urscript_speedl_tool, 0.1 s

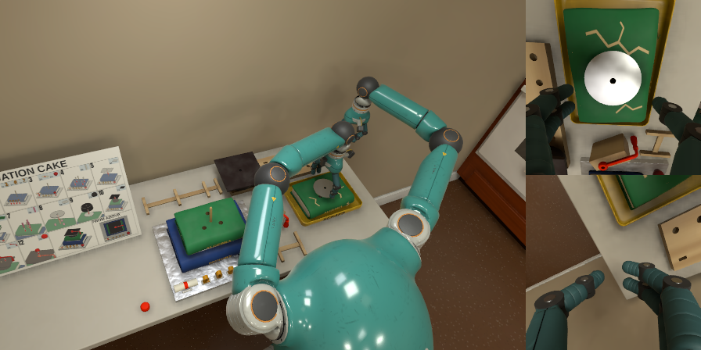R 428 992 1052, 1 100 1, -100 1 -2, 21, tips 0 -20 145, 12 19 146, -12 19 146. L 323 1024 860, -1 100 0, 41 0 -91, 96, tips 0 57 145, 12 -56 147, -12 -56 147. Base. Camera 1133, 8 76 65, 99 -11 0

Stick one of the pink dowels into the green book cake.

speedl(in_tool([0.000, 0.000, 0.000, 0.00, 0.00, 0.00]), a=5) # right
rq_move(211) # right
set_thumb([0.000, 0.000, 0.000]) # right
set_index([0.000, 0.000, 0.000]) # right
set_middle([0.000, 0.000, 0.000]) # right
speedl(in_tool([0.026, 0.000, 0.035, 0.00, 0.00, 0.00]), a=5) # left
rq_move(60) # left
set_thumb([0.000, 0.000, 0.000]) # left
set_index([0.000, 0.000, 0.000]) # left
set_middle([0.000, 0.000, 0.000]) # left
set_base([0.000, 0.000, 0.00])
